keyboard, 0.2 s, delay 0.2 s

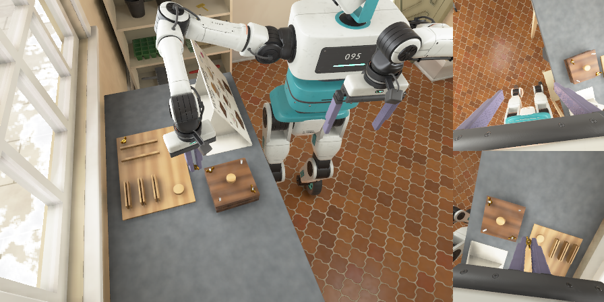R -103 738 450, -1 100 1, -91 0 -43, 13. L 337 603 492, 0 100 0, -100 0 -8, 128. Base. Camera 1769, -1 83 56, 100 1 0

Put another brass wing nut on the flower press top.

R> d25 f37 s14 q15 x13
